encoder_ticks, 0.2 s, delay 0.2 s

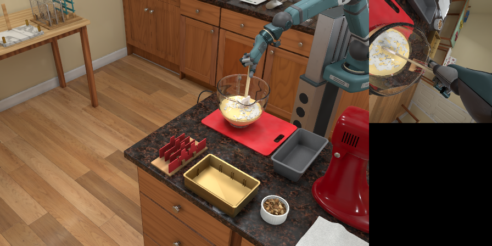R joints 96 25 81 20 -80, -49 -697 1197, -65 -52 -55, 72 -65 -24, 0, tips 66 95 80, 22 46 59, 5 45 54. Torso joints 642. Base. Camera 968 -1634 1915, -66 45 -60, 55 83 1
3145,2334,2972,2271,1136,0,66,95,80,22,46,59,5,45,54,642,0,0,2048

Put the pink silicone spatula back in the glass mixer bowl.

3130,2358,2856,2361,1168,0,65,95,80,23,48,55,5,48,52,641,0,0,2048
